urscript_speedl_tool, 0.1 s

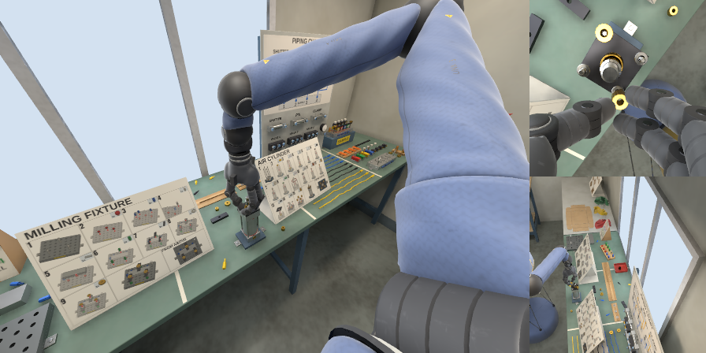R -69 423 436, 0 100 0, 91 -1 -42, 2, tips 0 -14 176, 15 16 178, -15 6 175. Base. Camera 633, 0 57 82, 100 0 0

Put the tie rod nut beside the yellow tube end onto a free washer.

speedl(in_tool([-0.005, -0.010, 0.022, 0.00, 0.00, 0.00]), a=5)
rq_move(255)
set_thumb([0.000, 0.000, 0.000])
set_index([0.000, 0.000, 0.000])
set_middle([0.000, 0.000, 0.000])
set_base([0.000, 0.000, 0.00])
